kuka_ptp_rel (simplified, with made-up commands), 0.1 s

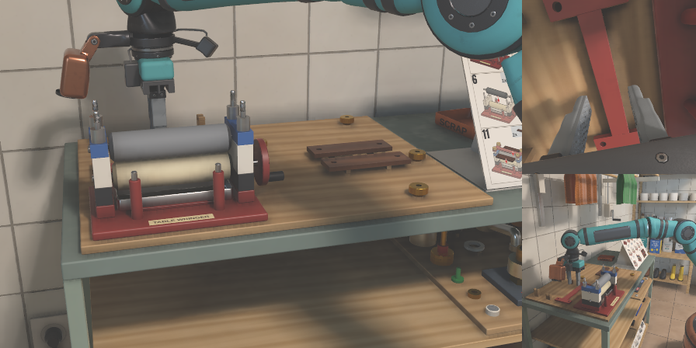R joints -25 36 62 0 83 -60, 913 388 838, -1 0 -100, -99 10 1, 40. Camera -106 592 1149, 88 -32 -35, -35 -94 -1

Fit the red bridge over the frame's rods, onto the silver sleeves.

PTP_REL {A1 -0.01, A2 0.11, A3 0.18, A4 0.00, A5 -0.28, A6 0.01}
